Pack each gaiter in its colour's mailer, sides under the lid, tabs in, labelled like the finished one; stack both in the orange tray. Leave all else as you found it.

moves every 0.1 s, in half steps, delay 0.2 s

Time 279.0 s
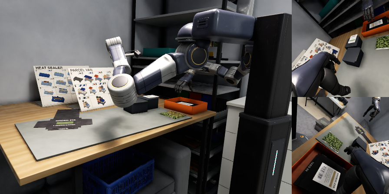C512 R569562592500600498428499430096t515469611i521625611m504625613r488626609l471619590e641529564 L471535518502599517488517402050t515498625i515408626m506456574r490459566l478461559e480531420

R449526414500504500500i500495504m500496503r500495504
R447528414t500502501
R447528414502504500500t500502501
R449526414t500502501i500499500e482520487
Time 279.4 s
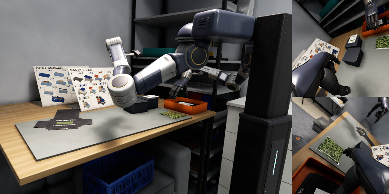C512 R557567573501600499426500433096t515472614i521619617m504619618r488620614l472615594e639538560 L470535517502599517488517402050t515498625i515408626m506456574r490459566l478461559e480531420

R449526414500502502500t500503502i500497501m500498501e477516491
R454526421500504502500t500502501i500500499m501500500
R472516452i500501499
Rm500501500
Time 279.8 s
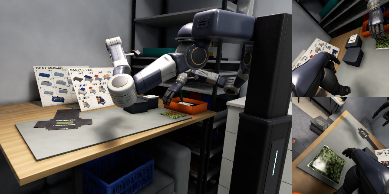C512 R545573555501600500425500434096t515475616i521616618m504617618r488619615l472615594e634543557 L470535517502599517488517402050t515498625i515408626m506456574r490459566l478461559e480531420

hold
R504502501
hold
hold
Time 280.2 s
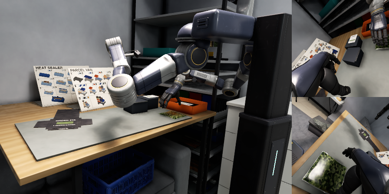C512 R543574551500600500424500435096t515476616i521618617m504618618r488619615l472615594e633543556 L470535517502599517488517402050t515498625i515408626m506456574r490459566l478461559e480531420

R502520498
R502540500
R502548500
R504546501
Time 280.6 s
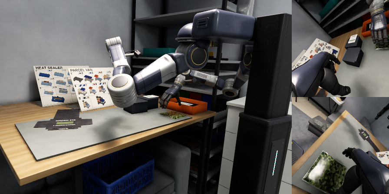C512 R543577551500600500424500435096t515476616i521618617m504618618r488619615l472615594e633545555 L470535517502599517488517402050t515498625i515408626m506456574r490459566l478461559e480531420

R502532498
R502520500
R502514498
R502512498
